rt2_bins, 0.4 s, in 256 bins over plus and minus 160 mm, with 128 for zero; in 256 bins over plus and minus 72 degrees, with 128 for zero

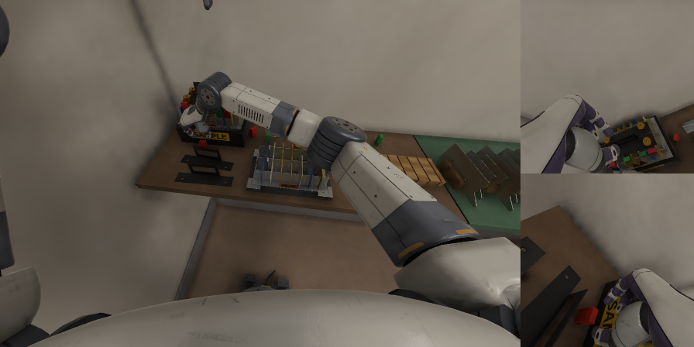R 635 178 70, 26 -3 -97, 21 98 2, 22, tips 15 21 125, 15 72 126, 6 44 74, -10 40 66, -22 39 59. L 653 73 418, 0 0 -100, -100 3 0, 4, tips 15 -33 125, 15 -61 125, 6 -44 74, -10 -40 66, -21 -39 60. Base. Head -4 52. Camera 126 -5 476, 62 -4 -78, -7 -100 0

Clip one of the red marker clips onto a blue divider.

0 126 128 122 129 128 130 198 128 128 128 128 128 128 128 128 128 128 128 128 128 128 128 128 128 128 128 128 128 244 128 128 128 128 128 128 128 128 128 128 128 128 128 128 128 128 128 128 128 128
